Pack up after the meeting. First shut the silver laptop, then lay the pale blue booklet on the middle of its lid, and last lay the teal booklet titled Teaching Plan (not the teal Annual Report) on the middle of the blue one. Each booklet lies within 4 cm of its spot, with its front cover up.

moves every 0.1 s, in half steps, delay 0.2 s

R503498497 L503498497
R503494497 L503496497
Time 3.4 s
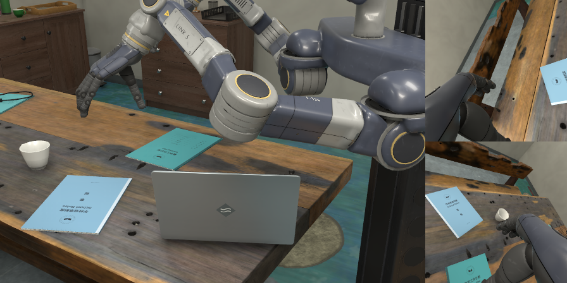C524 R472578590500600500403500477096t515488623i521606624m504606625r487607622l472604602e549577623 L449585483500600500597500523096t515512623i521394624m504394625r487393622l472396602e515567430

R502484499e497486500 L503486497e498488501
R502470499e500472500 L504472499e498472501
R504460499e500462500 L504460499e500460503
R504450499e496456498 L503450497e499456506
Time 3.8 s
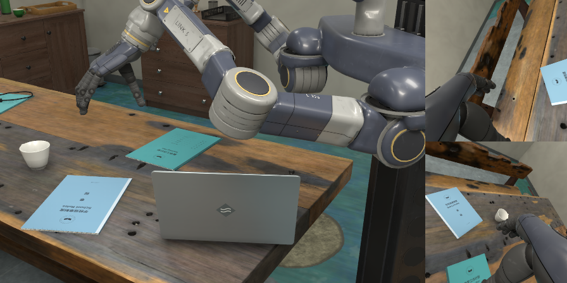C524 R471575590500600500403500477096t515488623i521606624m504606625r487607622l472604602e548575623 L449583483500600500597500523096t515512623i521394624m504394625r487393622l472396602e515566430

R503446497e493454498 L502446499e499454506
R503450497e496454498 L502450499e498456504
R502456499e500458500 L503456497e498458501
R502456499e500458500 L504456499e500458500
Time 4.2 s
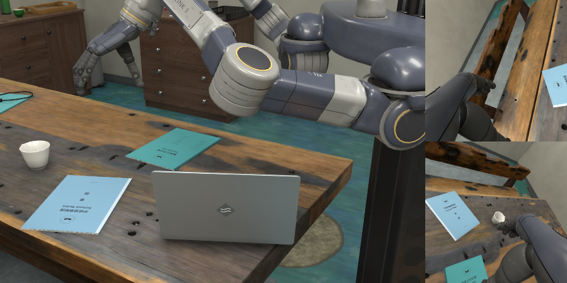C524 R472564590500600500403500477096t515488623i521606624m504606625r487607622l472604602e548566623 L449572483500600500597500523096t515512623i521394624m504394625r487393622l472396602e515556431

R503458497e500458500 L504458499e500458500
R504456499e497458500 L502456499e500458503
R504456499e497460500 L502456499e500458503
R503456497e497458500 L504456499e500458503
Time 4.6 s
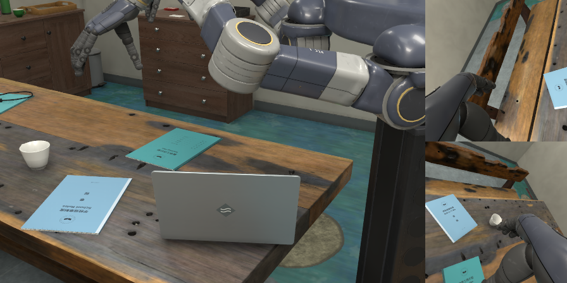C524 R472555590500600500403500477096t515488623i521606624m504606625r487607622l472604602e548556623 L449562483500600500597500523096t515512623i521394624m504394625r487393622l472396602e515546431

R503458497e497460500 L504460499e500462500
R503460497e498462501 L503462497e500462500
R503468497e501466502 L503468497e499466498
R503480497e501478502 L503480497e499476498
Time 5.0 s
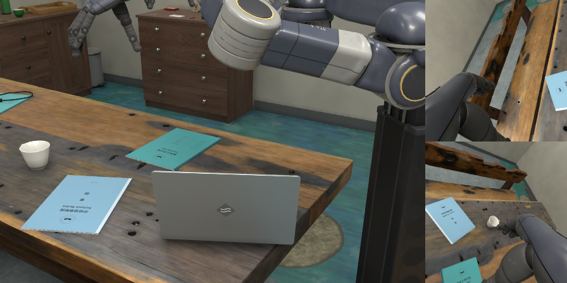C524 R472546590500600500403500477096t515488623i521606624m504606625r487607622l472604602e548547623 L449553484500600500597500523096t515512623i521394624m504394625r487393622l472396602e515537431

hold
hold
hold
hold
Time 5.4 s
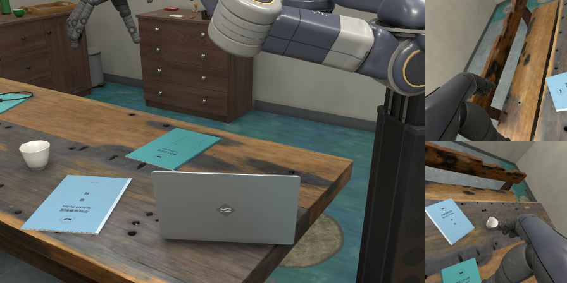C524 R472542590500600500403500477096t515488623i521606624m504606625r487607622l472604602e549542623 L449550483500600500597500523096t515512623i521394624m504394625r487393622l472396602e515531430

hold
R510512500501498502500 L513508494500502500500
R517532499501496504500 L525522490500504500500
R526558500502494506500 L540542483500506500500
R534580500504490507500 L555556478501508502500
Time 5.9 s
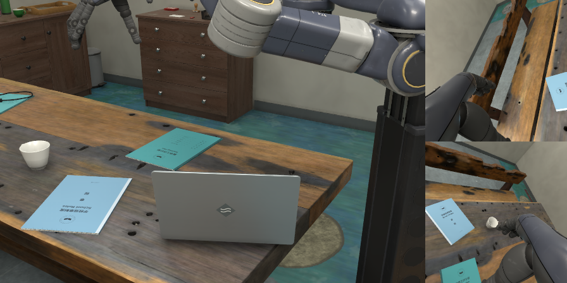C524 R472544590500600500403500476096t515488623i521606624m504606625r487607622l472604602e549543624 L450551483500600500597500522096t515512623i521394624m504394625r487393622l472396602e515532429

R538590499504488507500 L562566475501510502500
R538592499504490507500e535614489 L564568474500512500500e520544439
R538592499502490509500e520636471 L564568474500512497500e524542444
R538592502504488507500e513646453 L563570476500510497500e526546447
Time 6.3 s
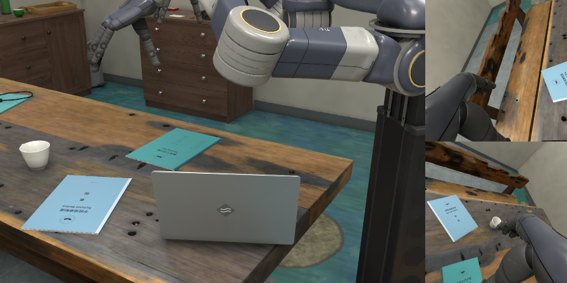C524 R478560590495600502405496470096t515488623i521606624m504606625r487607622l472604602e558560625 L460563479499600500599501517096t515512623i521394624m504394625r487393622l472396602e518541417

R535594502504488507500e516638438 L563570476500510500500
R533596502504488507500e515634418 L562568475500510500500
R530594501504488505500e504626401 L564568474500512497500
R524596501504488505500e497612386 L565570475500512497500
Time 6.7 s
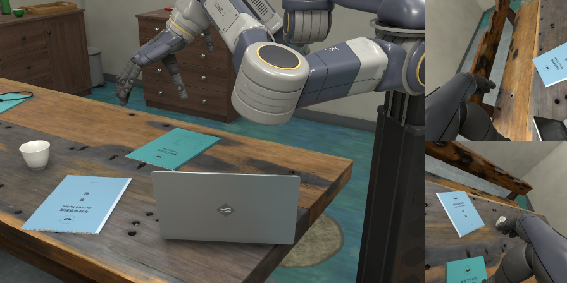C524 R486581591488599504408490462096t515488623i521606624m504606625r487607622l472604602e563591615 L474579474499600500600501508096t515512623i521394624m504394625r487393622l472396602e524551404

R515598503504488505500e493594381 L562570475500510500500
R509598505504486502500e489574382 L562568475500510500500
R501598504503486500500e483552395 L561566476500510500500
R492598506502486499500e483536410 L557562479500510500500
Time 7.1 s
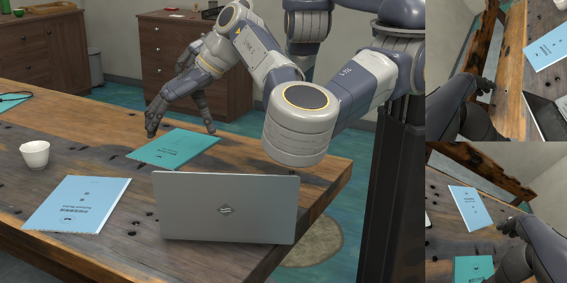C524 R490603592483598505413487453096t515488623i521606624m504606625r487607622l472604602e563617590 L488594468500600500600500500096t515512623i521394624m504394625r487393622l472396602e534562394

R481596508503486497500e487520441 L546546483500508500500
R471594509503484495500e493508469 L530530489
R459590510504484492500e493500498 L515514496499502498500
R452586511504486492500
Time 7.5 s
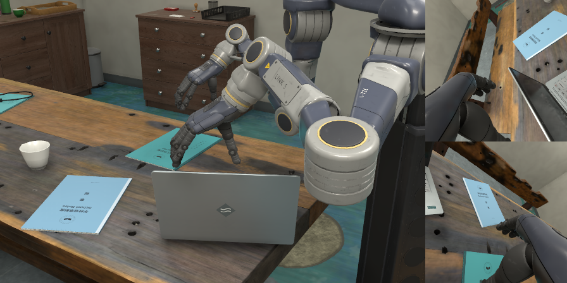C524 R488625593483598504418488444096t515488623i521606624m504606625r487607622l472604602e560625571 L499607464499600500600501493096t515512623i521394624m504394625r487393622l472396602e546571386

R446582510502486493500
R444578510501486492500
R444576510501486492500
R446572510502488493500
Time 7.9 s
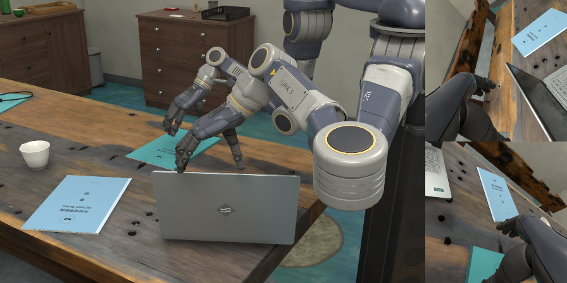C524 R478646596489599504425495434096t515488623i521606624m504606625r487607622l472604602e557625573 L501609463500600500600500492096t515512623i521394624m504394625r487393622l472396602e548572386

R458554509503492495500
R473532504503494497500
R487512503
hold
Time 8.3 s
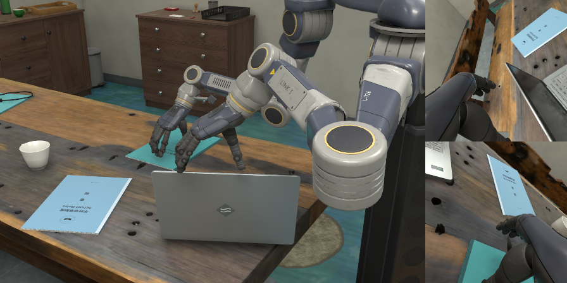C524 R467662598496600504431500427096t515488623i521606624m504606625r487607622l472604602e550621581 L501609463500600500600500492096t515512623i521394624m504394625r487393622l472396602e547572386

hold
R502498499
hold
hold
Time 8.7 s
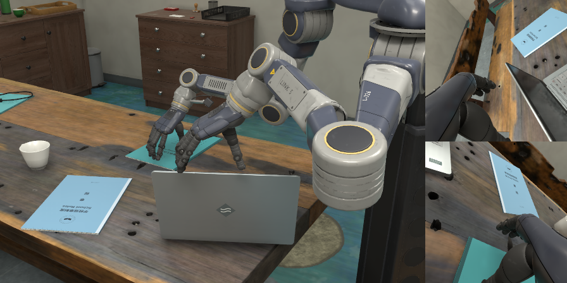C524 R465664598496600505432501426096t515488623i521606624m504606625r487607622l472604602e548620582 L501609463500600500600500492096t515512623i521394624m504394625r487393622l472396602e547572386

hold
R504496499 L503500497
hold
hold
hold
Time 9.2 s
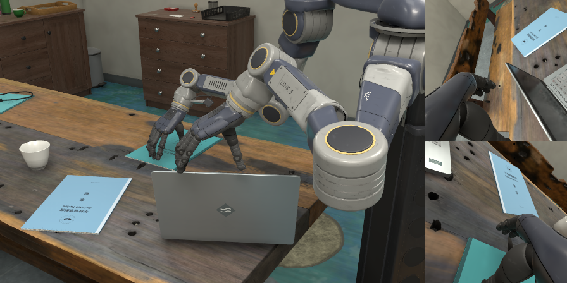C524 R465663598496600505432501427096t515488623i521606624m504606625r487607622l472604602e549620582 L501609463500600500600500492096t515512623i521394624m504394625r487393622l472396602e548572386

R502508499 L503508503
R502520499 L504522507
R504534499 L506540513
R506544501 L507554518
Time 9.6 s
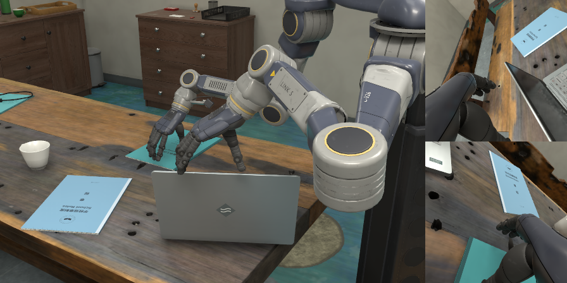C524 R465665598496600505432501427096t515488623i521606624m504606625r487607622l472604602e549620581 L501611464500600500600500492096t515512623i521394624m504394625r487393622l472396602e548572386

R504538499 L507562521
R504524499 L507560521e497530513
R503510497 L506544516e495518509
R504508499 L505528509
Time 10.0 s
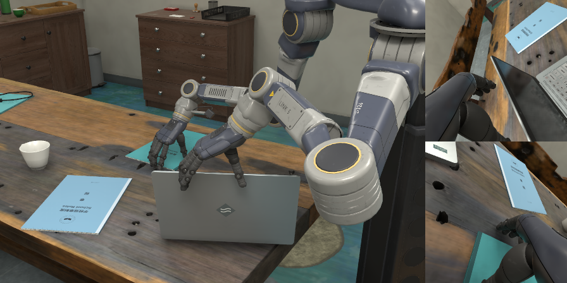C524 R465673598496600505432501427096t515488623i521606624m504606625r487607622l472604602e549621580 L502623468500600500600500492096t515512623i521394624m504394625r487393622l472396602e547579389

R503508500499500498500 L501514504
hold
hold
hold
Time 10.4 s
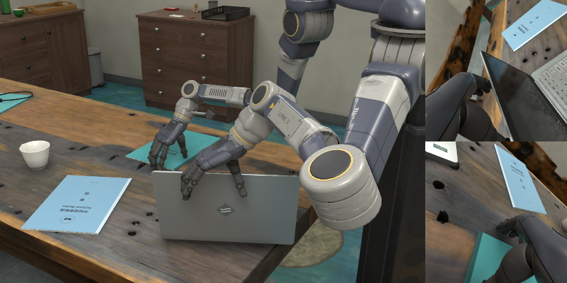C524 R466673598496600504432500427096t515487623i521606624m504607625r487607622l472604602e549621580 L502629470500600500600500492096t515512623i521394624m504394625r487393622l472396602e547582390

hold
hold
Rt501501501m500500501 L501498502
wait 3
Rt501501501 L501496514
L503490532
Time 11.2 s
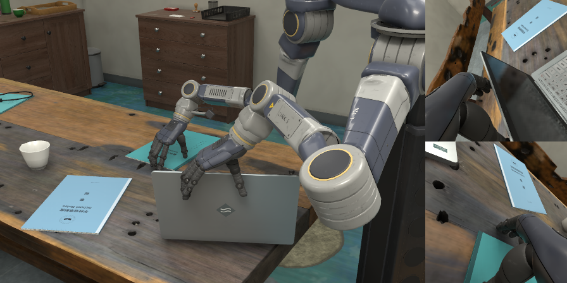C524 R466673598496600504432500427096t515487623i521606624m504607625r487607622l472604602e549621580 L502628470500600500600500492096t515512623i521394624m504394625r487393622l472396602e546582390

L506486557
Rt502502501 L508484579e431512570
L508486592e425508585
L509492596e433512592
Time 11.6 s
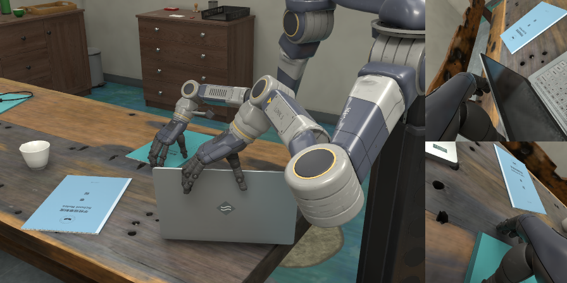C524 R465673598496600504432500427096t515487623i521606624m504606626r487607622l472604602e549621580 L503627476500600500600500492096t515512623i520395624m504394625r487393622l472396602e540584396

L511502595i502499500e445514594
L511510592e457510592
R505508503m499499500 L510520590e469512588
R510506512 L509530586e479514585
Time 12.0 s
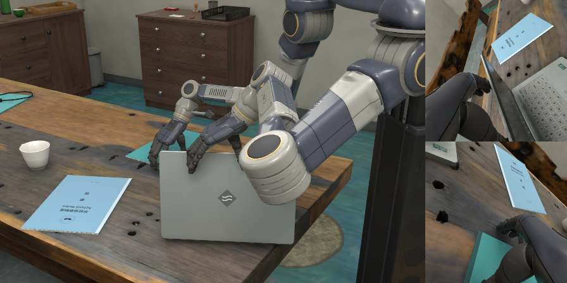C524 R465673598496600504432500427096t515488623i521606624m504607625r487607622l472604602e549621580 L504626496500600500600500492096t515512623i520394624m504394625r487393622l472396602e526587416

R512506537500506500500 L508540582e488516577
R510506562500512500500t500499500 L509548578e496516571
R498506579499522498500t499498499 L509556570e502518563
R487506591498530501500t498499499 L507562565e507520556
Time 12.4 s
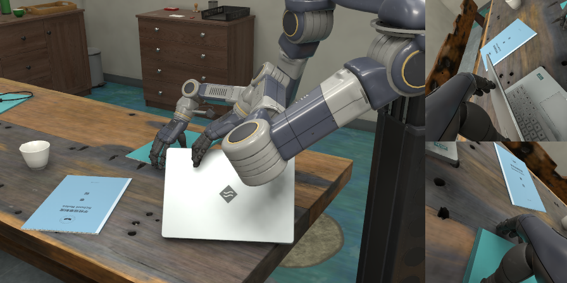C524 R466673601496600505431501428096t517490624i521606624m504607625r487607622l472604602e549620581 L506632515500600500600500492096t515512623i521395624m504394625r487393622l472396602e520590436

R485504592498534501500t498500500 L506568557e512522550
R489502594500536500500t497502501 L505572547i501499500e516522541
R493498589501534502500 L505572535e517522533
R495488576501530502500t498503501m499496501 L503564526i501499500e516520523
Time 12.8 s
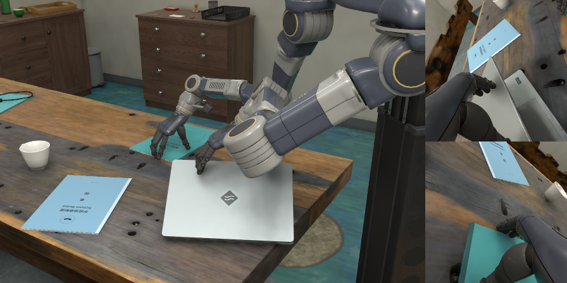C524 R464673622498600504416501446096t516486622i521606624m504609625r487607622l472604602e543614591 L507648531500600499600500492096t515512623i522394624m504394625r487393622l472396602e523595452

R489464537503518500500m500495501 L503552516e514514517
R481442492504506502500 L505542509e512512511
R472450448505496503500t501500500m500501500 L504536505e509510508
R468472417505490503500t501499500 L503532503i499500500e508510509
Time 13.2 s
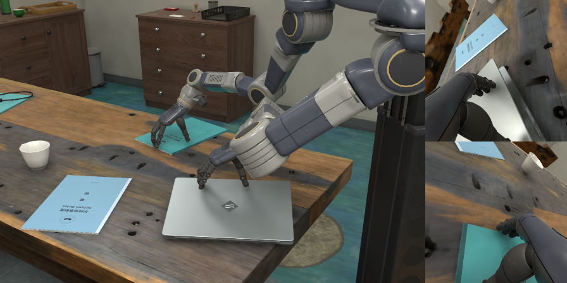C524 R462670635498600506408501461096t514488623i521606624m504605625r487607622l472604602e542611594 L508661536500600499600500492096t515512623i522394624m504394625r487393622l472396602e525598456

R466488401505488503500e507522468 L501524502e506506508
R467496397504488505500e506520469 L503516503
R467500397503488503500
R469500396503486503500 L503500500
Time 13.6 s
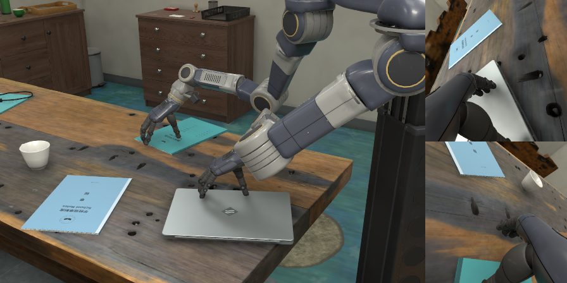C524 R454663619496599510410500456096t515488623i521606624m504606626r487607622l472604602e543616588 L508668537500600500600500492096t515512623i522395624m504394625r487393622l472396602e527600458

R467500397503486503500 L502488499
R469500399503486503500 L502470496
R470498398504486505500 L501446486
R467498397504488505500 L500430472e480480467
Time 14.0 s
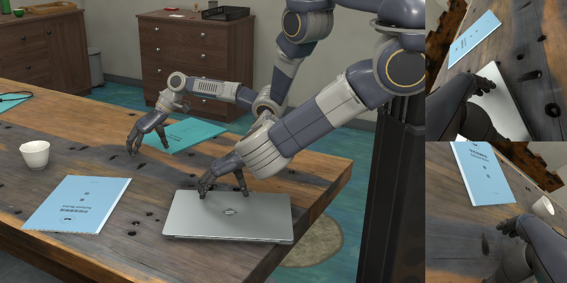C524 R447663597492599511415499447096t515488623i521606624m504606626r487607622l472604602e543619581 L508668538500600500600500492096t515512623i521394624m504393625r487393622l472396602e527600459

R469500396503488503500 L499440442e482482440
R467498397503486503500 L497460414e491492414
R467498397504486505500 L497470404e501494403
R469498396504486505500 L496474407e508490406
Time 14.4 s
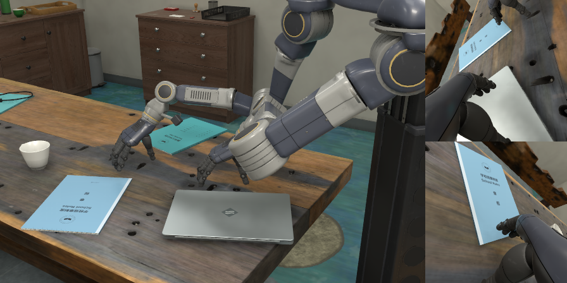C524 R439663574489599513421499439096t515488623i521606624m504606626r487607622l472604602e540620577 L508655531500600500600500492096t515512623i521394624m504394625r487393622l472396602e524597450

R469498399504488505500 L498482429e508490428
R470500400503488503500 L500490453e507494452
R469500399503486503500 L501494479e504496476
R469500399504486505500 L501496494e499496493
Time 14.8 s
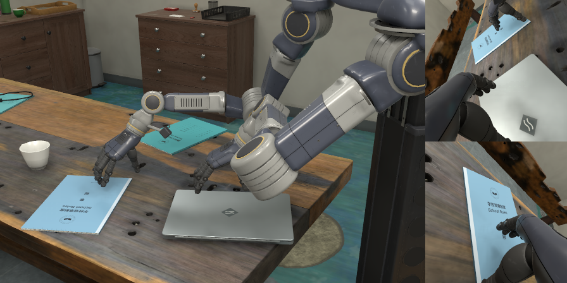C524 R431663551485598515428499431096t515488623i521606624m504606626r487607622l472604602e532618574 L506649512500600500600500492096t515512623i521394624m504394625r487393622l472396602e525595431

R469500399504488505500 L502500499500500500500
R469498399503488503500
R469496399501486504500
R471498405502488506500
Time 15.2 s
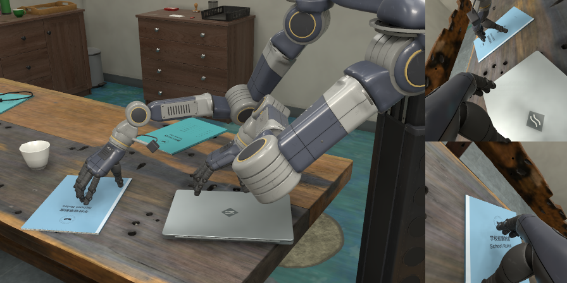C524 R424664529482597516435500424096t515488623i521606624m504606626r487607622l472604602e521614568 L506649509500600500600500492096t515512623i521394624m504394625r487393622l472396602e526595428

R479498427503490503500
R486498452501494502500
R494498477500498503500
hold
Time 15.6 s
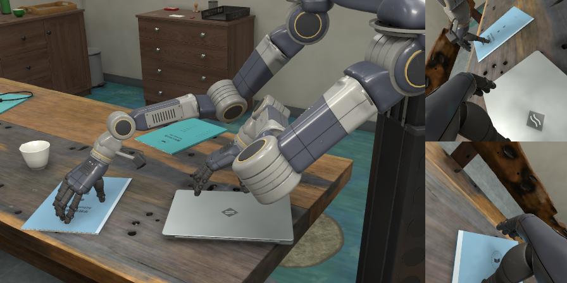C524 R417664509478596516442501419096t515488623i521606624m504606626r487607622l472604602e510607559 L506649509500600500600500492096t515512623i521394624m504394625r487393622l472396602e526595428

hold
hold
hold
R504498499
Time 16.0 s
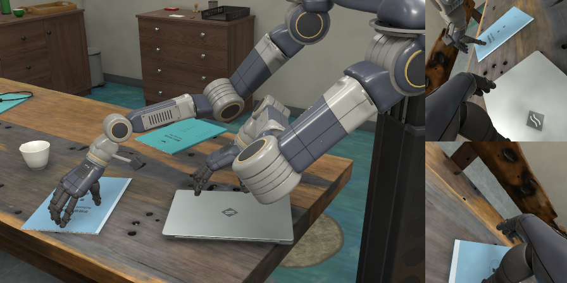C524 R416664506477596516443500418096t515488623i521606624m504606626r487607622l472604602e508606557 L506649509500600500600500492096t515512623i521394624m504394625r487393622l472396602e526595428

R506498501
hold
hold
hold
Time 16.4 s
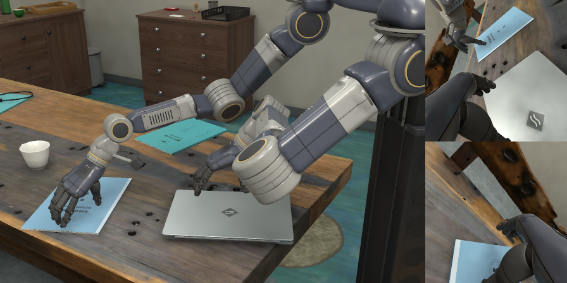C524 R416664506477596516443500418096t515488623i521606624m504606626r487607622l472604602e509607557 L506649509500600500600500492096t515512623i521394624m504394625r487393622l472396602e526595428

R506502501500490500500 L509496498504494505500t500492501i500508501m500509500r500508500l500506503
R511508504500480500500 L516494500508484509500t500489501i500512501m500512500r500512500l500509505
R518520509500468500500 L527492504513472513500t500487501i500513500m500512500r500512500
R522530511500462500500 L536488506517464517500t500487500i500511500m500512500r500512500l501506503
R516536510500474500500 L541486505519460520500t500488500i500512500m500512500r500512500l501509503e524540535
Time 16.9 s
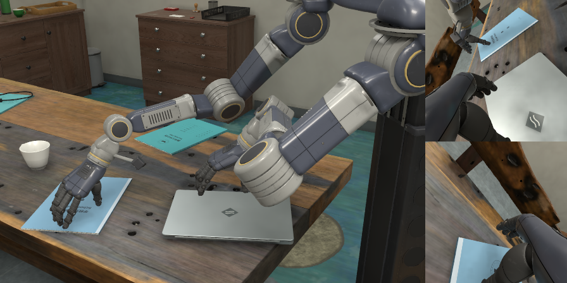C524 R417665507476596514449500414096t515488623i521606624m504606626r487607622l472604602e509607558 L507648509496600503600504498087t515505624i521403626m504402625r488401622l472401605e527597429

R507536512 L541488505521458522500t500488500i500512500m500512500r500512500l500511502e524538542
R504524520499504498500 L539488507521456519500t500489500i500512500m500512500r500512500l500512501e530540546
R503506526496512495500 L536486506523456515500t500490500i500512500m500512500r500512500l500509499
R502506524496518493500 L531486506520464509500t500491500i500505500m500510500r500510500l500509499e548544530
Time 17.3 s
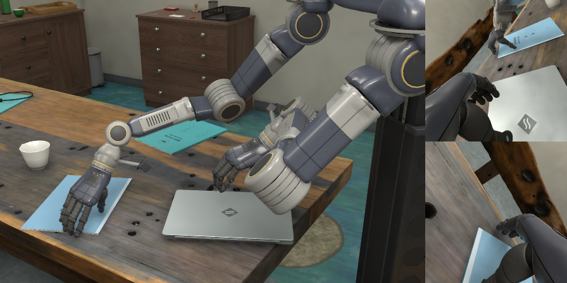C524 R420673509474596509466500406096t515488623i521606624m504606626r487607622l472604602e509607558 L515645511479597514595516528056t515489624i521419625m504417625r488417622l473413610e532605436

R498506517496522493500 L525488505519470505500t500493500i500505500m500505500r500505500l500504500e591566516
R497506513494524492500t503499500 L521488501518470503500t500497500m500503500r500503500l500505500e615570511
R497506515492528491500t504498500 L521484493523468497500e610554514
R498508520494532489500 L522480492530466489500t501489497i499507498m500504499e596538516
